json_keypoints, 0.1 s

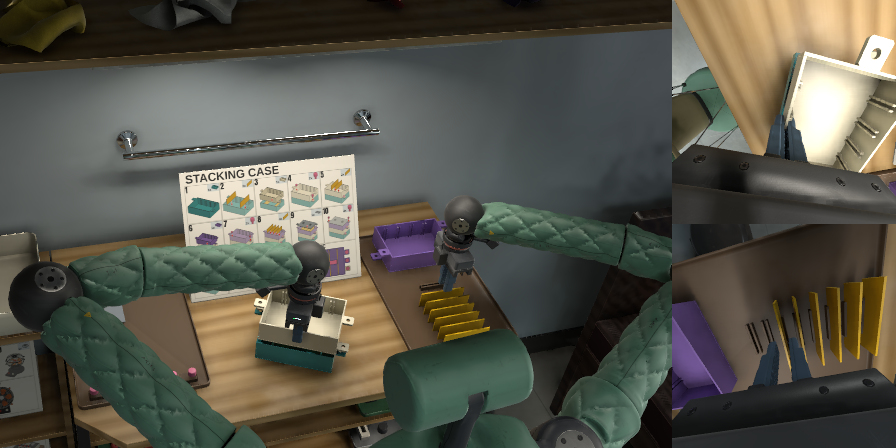R 669 -308 71, 0 0 -100, -100 -3 0, 16. L 555 90 99, 0 0 -100, 89 -45 0, 3. Camera -627 538 1455, 71 -30 -64, -30 -95 11
{"right": {"points": [669.1, -307.6, 191.4, 686.8, -307.1, 71.4, 651.0, -308.1, 71.5]}, "left": {"points": [554.6, 89.4, 218.6, 564.8, 84.6, 98.6, 544.7, 94.8, 98.6]}}

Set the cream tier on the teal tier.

{"right": {"points": [669.1, -307.8, 191.4, 686.8, -307.3, 71.3, 651.0, -308.3, 71.4]}, "left": {"points": [554.6, 92.1, 214.1, 563.9, 88.0, 94.1, 546.0, 97.1, 94.1]}}
